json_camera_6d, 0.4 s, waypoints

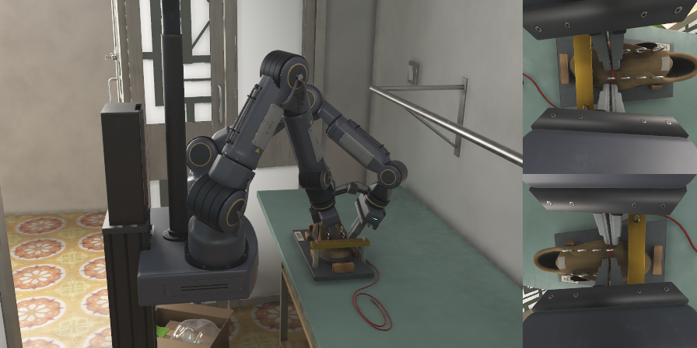R 209 171 1661, 31 74 60, 19 57 -80, 3. L 260 177 1668, -43 79 44, -3 -50 87, 2. Base. Camera 1535, 0 -95 -30
{"right": {"position": [0.209, 0.171, 1.661], "rotation": [0.932, -0.360, -0.033, 0.193, 0.574, -0.796], "gripper": 0.003}, "left": {"position": [0.260, 0.177, 1.668], "rotation": [-0.904, -0.357, -0.235, -0.028, -0.499, 0.866], "gripper": 0.002}, "base": [0.000, 0.000, 0.000]}

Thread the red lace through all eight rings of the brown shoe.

{"right": {"position": [0.206, 0.172, 1.661], "rotation": [0.931, -0.363, -0.031, 0.195, 0.569, -0.799], "gripper": 0.013}, "left": {"position": [0.258, 0.175, 1.668], "rotation": [-0.903, -0.358, -0.237, -0.028, -0.500, 0.866], "gripper": 0.000}, "base": [0.000, 0.000, 0.000]}
